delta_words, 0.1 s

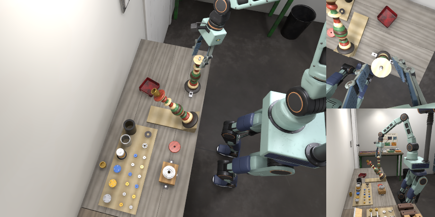R 174 820 637, -19 98 -9, -40 1 92, 67. Base. Camera 1077, 1 91 42, 100 -1 0

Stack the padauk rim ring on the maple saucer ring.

R right 0 close 1 B500500500
